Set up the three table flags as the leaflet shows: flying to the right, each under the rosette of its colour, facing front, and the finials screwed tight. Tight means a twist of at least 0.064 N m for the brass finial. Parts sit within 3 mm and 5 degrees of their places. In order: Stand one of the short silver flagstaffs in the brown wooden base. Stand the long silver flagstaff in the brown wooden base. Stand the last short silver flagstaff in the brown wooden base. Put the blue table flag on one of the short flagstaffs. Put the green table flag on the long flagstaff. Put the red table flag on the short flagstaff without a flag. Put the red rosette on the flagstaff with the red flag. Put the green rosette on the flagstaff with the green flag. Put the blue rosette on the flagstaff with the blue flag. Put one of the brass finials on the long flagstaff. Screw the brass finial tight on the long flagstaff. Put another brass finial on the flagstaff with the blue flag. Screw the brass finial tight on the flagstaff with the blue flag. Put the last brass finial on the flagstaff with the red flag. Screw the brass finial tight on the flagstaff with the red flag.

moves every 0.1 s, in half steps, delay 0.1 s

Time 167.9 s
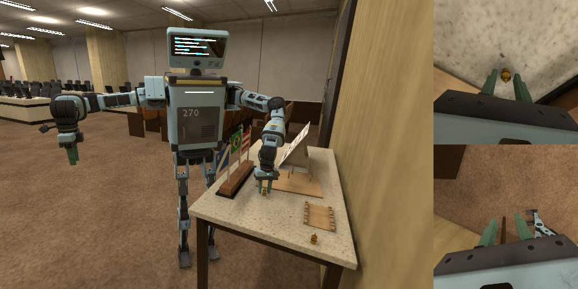C518 R355593445500600500464500593038e334542519 L565647482500600500400500492031e585545540

L500500500500500500497
hold
L500500500500500500497
hold
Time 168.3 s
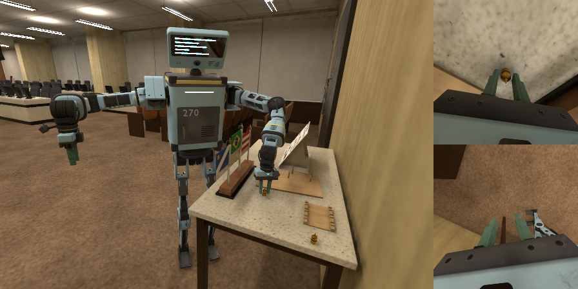C518 R355593445500600500464500593038e334542519 L565647482500600500400500492026e585545540

L500500500500500500497
hold
L498500500500500500497
hold
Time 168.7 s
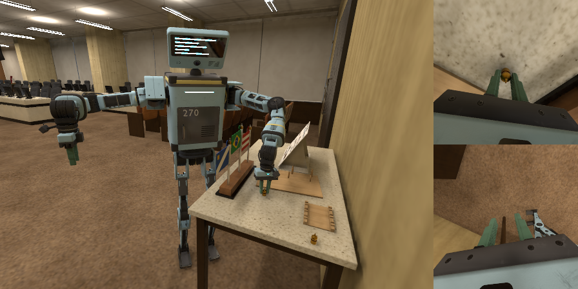C518 R355593445500600500464500593038e334542519 L565647482500600500400500492020e585545540

L500500500500500500497
hold
L500500500500500500497
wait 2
L500484500
L500466500
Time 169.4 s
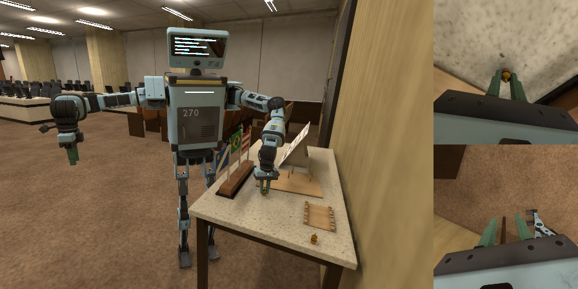C518 R355593445500600500464500593038e334542519 L565646482500600500400500492020e585544540

L502452500
L500454502
L500470500
L500490500
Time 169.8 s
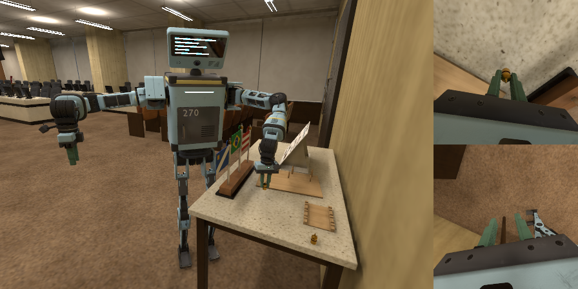C518 R355593445500600500464500593038e334542519 L565637482500600500400500492020e587539541

hold
hold
L498484504
L496464508
L490434514500498500500e514450514
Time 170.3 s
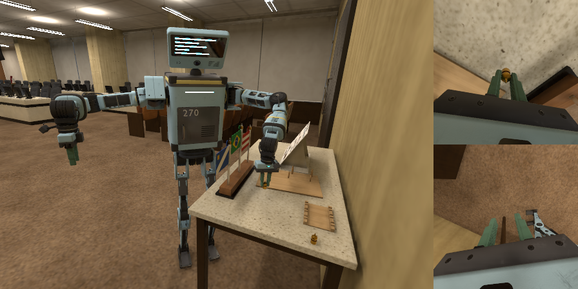C518 R355593445500600500464500593038e334542519 L565635483500600500400500492020e589536543

L484410522500496500500
L484392526
L484390530502496500500
L482386530502496500500
